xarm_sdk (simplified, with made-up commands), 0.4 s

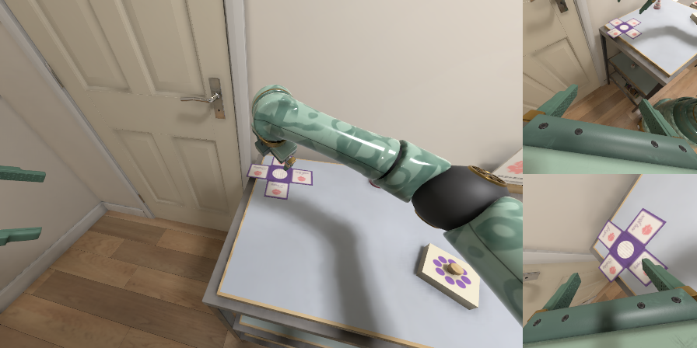R 628 73 150, 60 7 -80, -49 -75 -43, 110. L 310 433 212, 62 -43 -66, -70 -68 -22, 110. Base. Camera 207 18 447, 72 16 -67, 21 -98 0
right.set_servo_cartesian([627.7, 72.6, 150.4, -151.5, -24.4, -46.0])
right.set_gripper_position(850)
left.set_servo_cartesian([309.7, 433.2, 211.6, -162.0, -46.0, -59.2])
left.set_gripper_position(850)
base.move(0.0, 0.0, 0.0)

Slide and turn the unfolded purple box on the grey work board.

right.set_servo_cartesian([602.1, 55.5, 122.3, -174.9, -15.5, -20.5])
left.set_servo_cartesian([309.5, 433.0, 211.7, -162.0, -46.0, -59.2])
base.move(0.0, 0.1, 0.0)
